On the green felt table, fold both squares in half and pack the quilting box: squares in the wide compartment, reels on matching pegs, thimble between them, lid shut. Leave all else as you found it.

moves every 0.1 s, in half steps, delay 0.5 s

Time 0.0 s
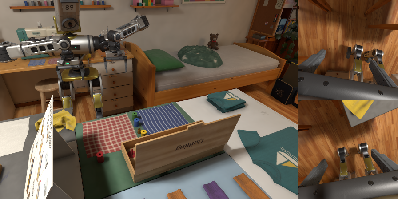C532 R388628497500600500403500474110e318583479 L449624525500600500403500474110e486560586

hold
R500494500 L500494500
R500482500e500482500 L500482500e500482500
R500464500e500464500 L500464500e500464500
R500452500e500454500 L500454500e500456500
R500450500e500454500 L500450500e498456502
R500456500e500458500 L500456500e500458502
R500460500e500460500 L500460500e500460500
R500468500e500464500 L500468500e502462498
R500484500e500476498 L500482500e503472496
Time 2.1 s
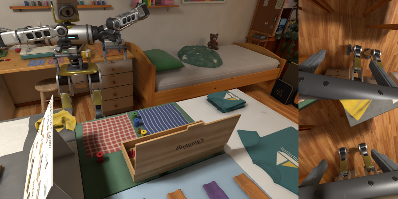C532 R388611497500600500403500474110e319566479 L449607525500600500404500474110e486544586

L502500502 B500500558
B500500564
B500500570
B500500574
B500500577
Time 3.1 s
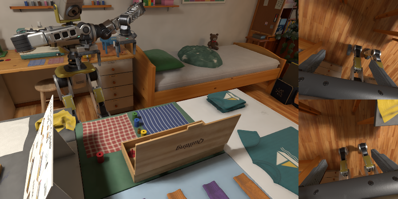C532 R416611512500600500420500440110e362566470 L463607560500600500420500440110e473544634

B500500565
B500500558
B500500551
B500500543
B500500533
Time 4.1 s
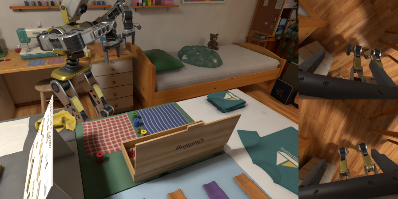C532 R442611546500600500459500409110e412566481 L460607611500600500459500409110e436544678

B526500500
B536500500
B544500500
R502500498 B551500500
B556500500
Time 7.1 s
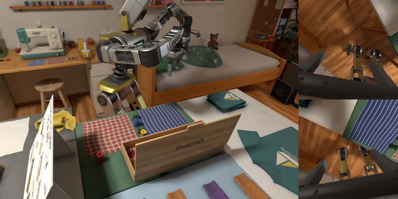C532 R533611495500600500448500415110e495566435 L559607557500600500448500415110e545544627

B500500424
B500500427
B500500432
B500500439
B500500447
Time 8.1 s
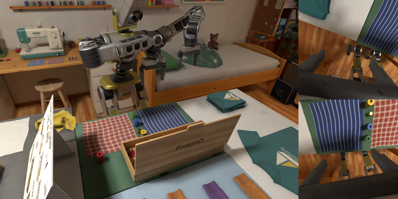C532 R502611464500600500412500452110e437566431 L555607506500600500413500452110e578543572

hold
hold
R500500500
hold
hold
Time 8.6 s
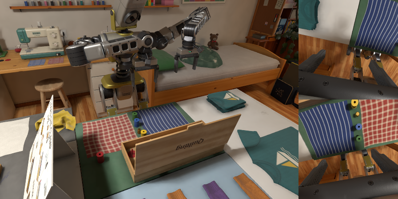C532 R495611461500600500408500460110e429566433 L552607497500600500408500460110e580544563

hold
L502500500500498500500
L506500501498494502500
L510500501498488502500
L514500502497482504500e502510516
L518500503495476505500e501514522
L520500503495472505500e504522527
L521502505495468507500e504528527
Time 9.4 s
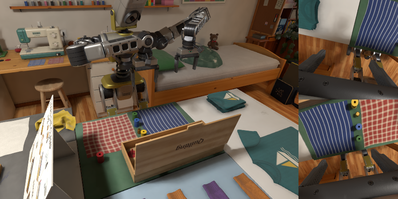C532 R495611461500600500408500460110e430566433 L552607497500600500409500459110e580545564

L522504503495464509500e508534531
L522506503494462511500e508540529
L520512503494460515500e506546527
L518514499495458518500e508552527
L513516494495458520500e508554517
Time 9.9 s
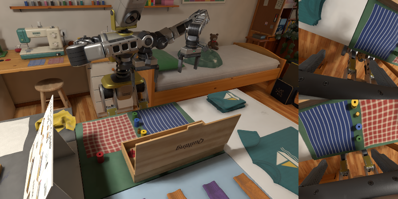C532 R495611461500600500408500460110e430566433 L557607498495600495422493438110e581550570

L505520491497460522500e509560509
L500524486499460522500e510564499
L493526481503462525500e514566490
L484524473505466525500
Re498500500 L477524466507470523500e513562467
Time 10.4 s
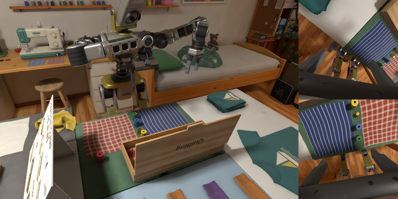C532 R495611461500600500408500460110e430566433 L562610498484598485453479414110e583563577

L469524461509472522500e514556462
L464520456509476520500e511550451
L458518456514480518500e511544441
L454514455514482512500e508530430
L450510454515484508500e506520428
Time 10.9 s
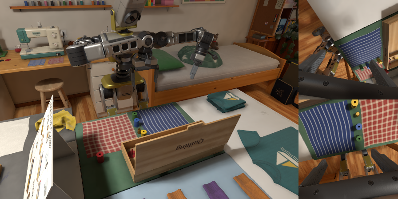C532 R495611461500600500408500460110e430566433 L560616493469593480487475404110e586581573

L450508456516486504500e503510424
L451508461516488498500e501502423
L455506463517490494500e499488423
L458502466516490490500e495478422
L464500471514490486500e492472428
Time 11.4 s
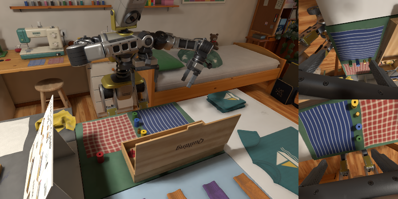C532 R495611461500600500408500460110e430566433 L547621479459590484512488402110e589592555

L469502475513490482500e489468434
L477502478511490479500e488464442
L483500479509488479500e486456445
L488498482507488479500e486458454
Re500498500 L494498485505490479500e485462462
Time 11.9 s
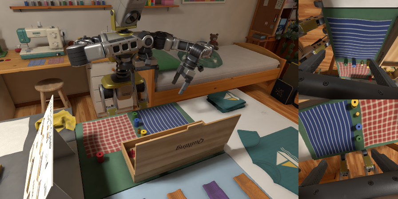C532 R495611461500600500408500460110e430566433 L536623470465593493521501402110e588588534

L498498488503490480500e486464470
L502498488501490482500e487468476
L501496490500492486500e487470480
L503496492502494488500e490478484
L503498494501496492500e494488489
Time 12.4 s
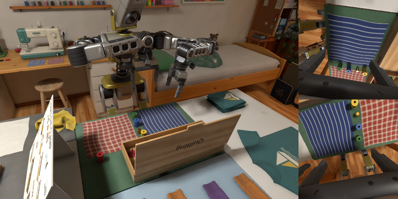C532 R495611461500600500408500460110e430566433 L531623464486599500533504406110e584577520

L502498498499498496500
L500500500
L500500500500500498500
hold
hold
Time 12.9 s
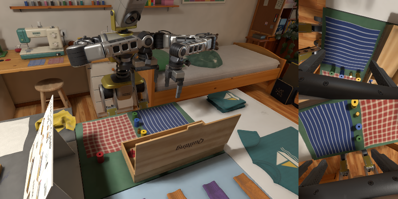C532 R495611461500600500408500460110e430566433 L532622462499600500540501409110e581570514

R476514484500516500460 L479510491500500502460
R454528469500532500460 L460520482500500502460
R443534461500536500460 L452526479500500500460
R445534464500536500461 L454526479500500500460
R447534464500538500500 L454524479500500500463
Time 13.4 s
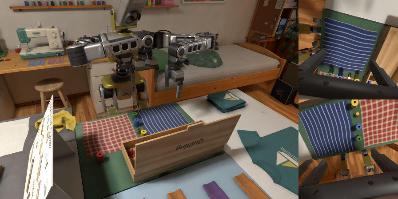C532 R495611461500600500408500460110e430566433 L532622462501600500541500409110e581570514

R447534464500538500500 L454524479
R447532464500536500500 L454524479
R447532464500536500500 L454524479e469504465
R445532464500536502500 L454524479
R445534464500536502500 L454524479
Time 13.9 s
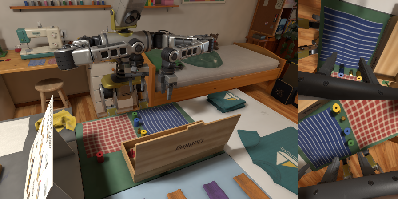C532 R483619453500600500401500488032e412571431 L521628457500600500541500409032e574573504

R447534464500538500500 L454524479
R447532464500538500500 L454524479
R447532464500536500500 L452524479
R447532464500536500500 L454524479
R445534464500536500500 L454524479
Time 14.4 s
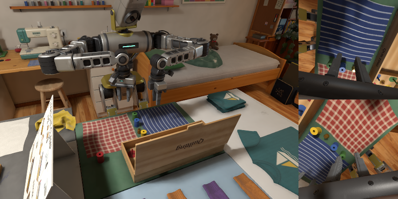C532 R468628442500600500403500523032e395576433 L508634451500600500541500409032e565575493

R447534462498536500500e454502524 L454524479
R447534464500538500500e458502524 L454524479
R447532464500538500500 L454522479
R445532464500536502500 L454522479
R447532464500536502500 L454524479
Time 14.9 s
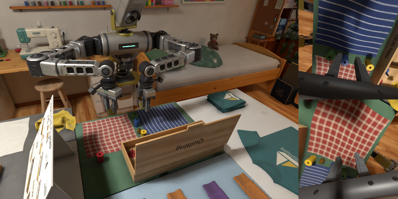C532 R453637433500600500417500556032e380581439 L496641445500600500541500409032e554579485

R447534464500536500500 L454526479
R450530467498534500500 L458522480
R469518479498522500500 L473514488
R491506493
hold
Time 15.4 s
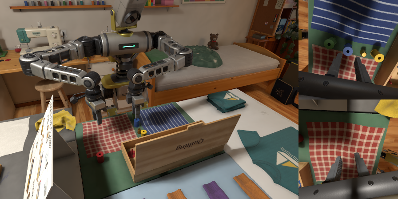C532 R438646422500600500442500581032e369583445 L483647439500600500541500409032e541583479

hold
hold
hold
R500522500 L502522498
R500546498 L503544496
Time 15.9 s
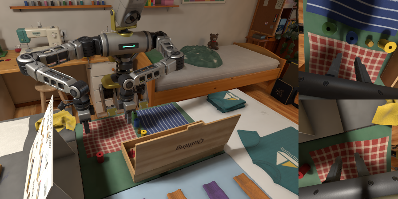C532 R430652417500600499459500591032e366584448 L476652436500600500541500409032e534586477

R500550498502500500500 L503550496
R500540498 L502540498
R500532500 L502532500
R500524500 L500524500
R500512500 L500514500
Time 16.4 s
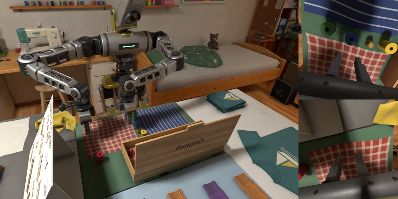C532 R430658416500600500459500591032e366585448 L476658436500600500541500409032e534588478

R500506500500500500490 L500504498500498500490
R501506496 L501504496
R503504494500500500490 L503504494500500500490
R503504492 L503504492
R503506492500498500494 L503504490500500500494
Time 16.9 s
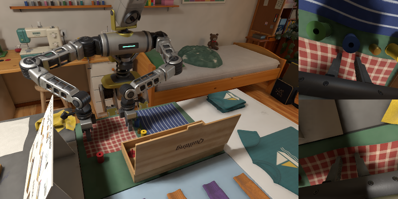C532 R430664416500600500459500591032e368588447 L477664436500600500541500409032e533592478

R503506492502498500494 L503504490500500500494
R503504492502500500495 L503504492500500500495
hold
hold
hold
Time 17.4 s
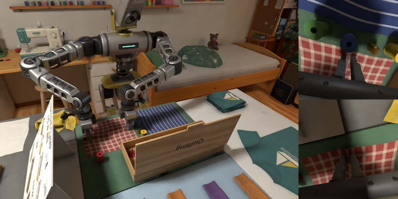C532 R430664415500600500459500591005e369588446 L477664434500600500541500409004e532592478

R506472485497500506500 L506470489499500506500
R512438473495500509500 L511436479496500512500
R514420470494500511500e523470481 L514420476494500511500
R512420469494500511500e527468480 L512422475495500509500
R515420464497500510500 L513420467497500508500
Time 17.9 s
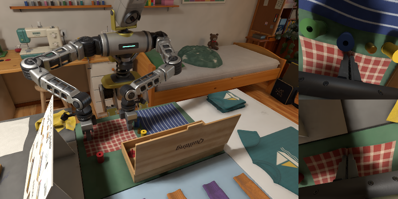C532 R431664414500600500459500591002e370588446 L478664433500600500541500409003e532592478

R516418460497500508500 L518418462499500506500
R518416456 L520416458499500504500
R518424460 L518424462
R508464485 L506464485
R494506511 L494506511
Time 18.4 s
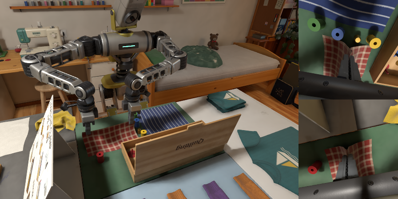C532 R434644406491599496459500591002e376581441 L481644426491599496541500409003e538583478

R486532528 L488532527
R483544536503500496500 L485542534500500498500
R480552544503500494500 L479550546503500494500
R476554553505500493500 L476556555503500490500
R473556561505500491500 L473556561505500491500
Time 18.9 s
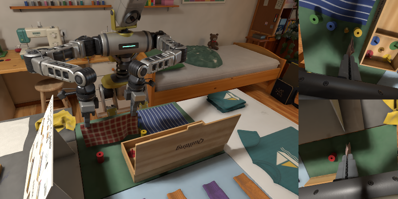C532 R437631401489599495459500591002e380577438 L483631421489599495541500409003e536577478

R471556562506500489500 L473554561505500491500
R473552559503500490500 L474552557503500490500
R476546553503500494500 L476548555503500492500
R479542548503500496500 L479542549
R479542546 L479540546
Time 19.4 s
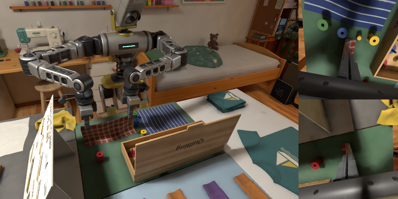C532 R430646415496600498459500591002e369582445 L477646435496600498541500409003e538582478

R479540546 L479540546
R482536542 L482538542
R488522525 L488522527
R497508508 L497506508
hold
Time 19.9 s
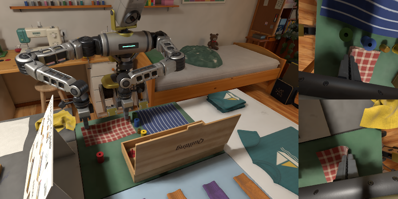C532 R425657427500600500459500591002e360585454 L471657448500600500541500409003e535588478

hold
R500498500500500500530 L500498500500500500530
R500492500 L500494500
R500484500 L500484500
R500474500 L500472500
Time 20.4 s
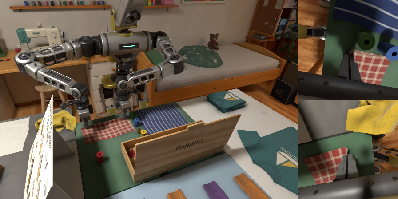C532 R422662433500600500459500591002e357586457 L469662454500600500541500409003e534591478

R500448498 L500448498
R506428501 L506430501
R533438507e515484480 L533438507
R563460513e541488453 L565460511
R587484516e564500436 L589484515
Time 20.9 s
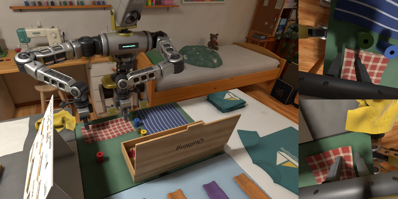C532 R422659433500600500459500591032e357585457 L468659454500600500541500409033e535589478

R598502518 L599500516
R602508519 L601508516
R604508521 L601510516
R602508521 L602510519
R602508519 L602510519e570494565
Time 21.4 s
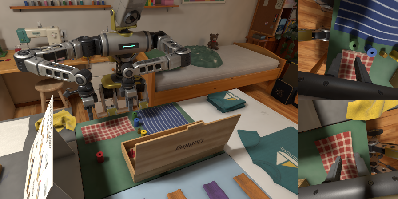C532 R434646436500600500459500591032e364582449 L481646456500600499541499409033e548581482

R602508519 L602508519e563490568
R602510521 L602508519
R602510521 L602508519
R602508521 L601508516
R602506521 L600508518
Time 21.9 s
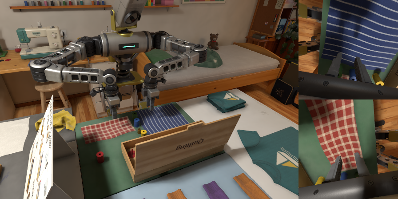C532 R466648441500600500459500591032e391586434 L512648462500600500541500409033e570581498

R594506518 L594508518
R559504511 L559506511
L520502503
hold
R498500500
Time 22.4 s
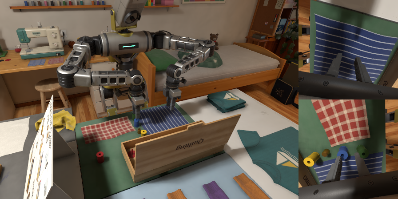C532 R491650447500600500459500591032e421589431 L537650466500600500541500409033e584580519

R500504500 L500504500
R498524498 L501524496
R499546496 L499544492
R499550496 L501550492
R499544496 L501544496500500498500
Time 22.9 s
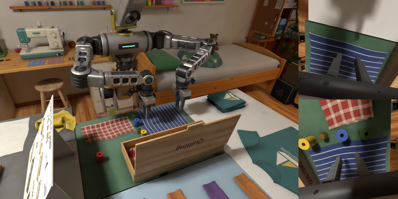C532 R499651448500600500459500591032e428590433 L545651468500600500541500409033e586580525

R500534498 L500534498
R500526500 L500526498e497506493
Le499498496
R498506498500502500490 L500506500500500500490
R501506496 L502506498
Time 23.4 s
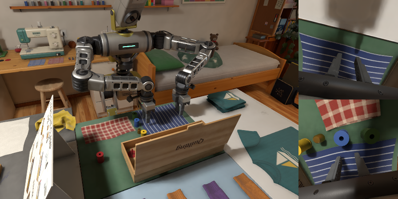C532 R498661447500600500459500591032e428595433 L545661466501600500541500409033e585585522

R501506492500500500490 L503504494500500500490
R503506490 L505506493
R503506490500500500494 L505506493500500500493
R501506490500500500494 L503506492502500500493
R501506490 L503506492
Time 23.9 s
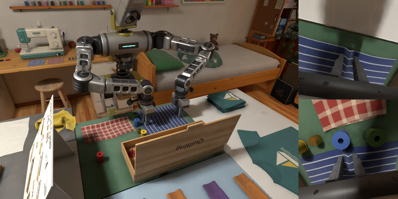C532 R499664447500600500459500591014e428596434 L545664466501600500541499409014e584585521

hold
L502506498500500500495
R501506496500500500495
hold
hold
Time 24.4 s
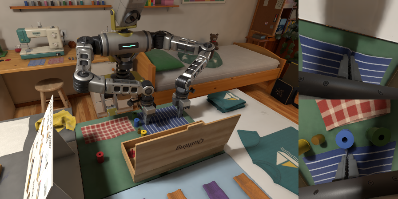C532 R499664445501600500459500591005e429596434 L546664464501600500541500409004e584585520

hold
R504472484 L508470489
R510438471 L511436479
R513420467 L512420473
R515420466 L514420472
R518420458 L518420462
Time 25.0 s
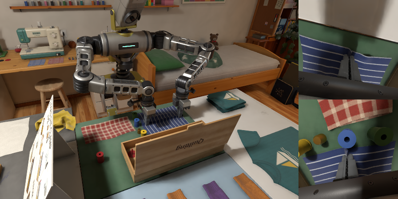C532 R499664445501600500459500591002e429596434 L546664464501600500541500409002e584585520

R521420451 L521422454
R524422445 L524422447
R524430447 L524430447
R515460468 L515460466
R503496492 L503496492
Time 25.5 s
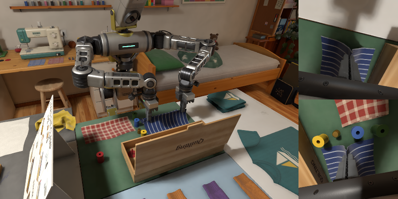C532 R503644436501600500459500591002e431586433 L549644456501600500541500409002e583578518

R494524515 L494524515
R486542530 L487542533e511508520
R480550544 L482550544
R476554553 L476554553
R473558559 L473558561
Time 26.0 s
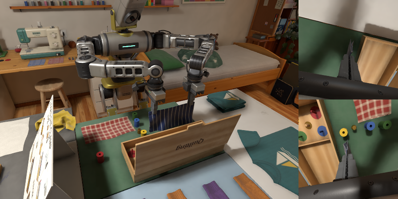C532 R508630425501600501459500591002e436579434 L554630446501600501541500409002e580573513

R471558562 L473556563
R471554561e486524500 L473552561
R474548555e490518501 L476550557
R478544551 L478546551
R479542548 L479542548
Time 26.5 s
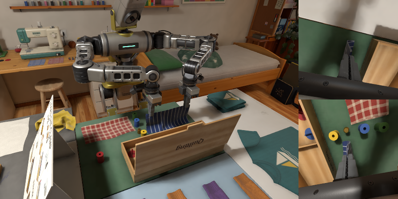C532 R502644438501600500459501591002e430586432 L548644458501600500541500409002e584577519

R479542546 L479540546
R480538542 L482538542
R488524527 L488524527
hold
hold
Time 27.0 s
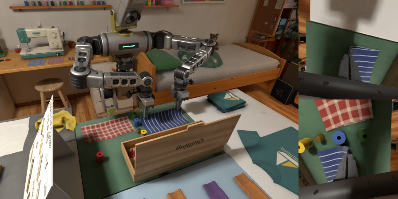C532 R496657453501600500459500591002e427593433 L542657474501600500541500409002e586583526

hold
R500498500500500500530 L500496500500500500530
R500494500 L502492500
R500486500 L500486500
R500474500 L500476500
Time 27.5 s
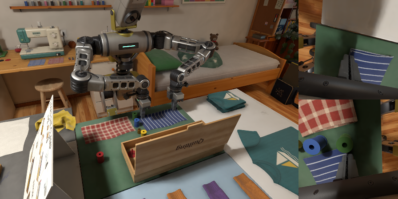C532 R493663459501600500459500591002e426596433 L539662479501600500541500409002e587585528

R500450500 L500452500
R494432497 L496432497e503466505
R471436492 L471436490e495468477
R444456482 L442456482498500500500
R421482473498500500500 L419482474
